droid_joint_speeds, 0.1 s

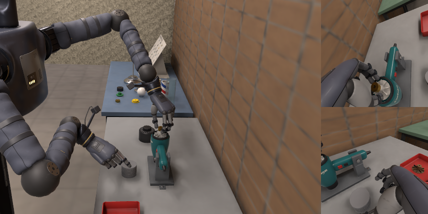R joints 43 24 -96 121 -11 -97 148, 419 2 86, 42 49 -77, 76 -65 0, 57, tips 15 -3 125, 15 96 125, 6 43 75, -10 40 66, -22 39 59. L joints 108 38 -132 103 74 -24 36, 555 126 169, 0 1 -100, -75 66 1, 28, tips 14 -25 124, 24 -68 125, 6 -68 125, -10 -40 66, -21 -39 59. Torso joints 739. Camera 612 -1001 735, -5 92 -39, 100 8 5

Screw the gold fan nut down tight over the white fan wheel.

[0.01, 0.02, 0.01, 0.04, 0.01, -0.02, -0.01, 0.40, 0.000, 0.000, 0.000, 0.000, 0.000, 0.000, 0.000, 0.000, 0.000, 0.000, 0.000, 0.000, 0.000, 0.000, 0.000, -0.66, 0.16, 0.96, 0.31, -1.13, -1.43, 1.65, 0.70, 0.000, 0.000, 0.000, 0.000, 0.000, 0.000, 0.000, 0.000, 0.000, 0.000, 0.000, 0.000, 0.000, 0.000, 0.000, -0.010]
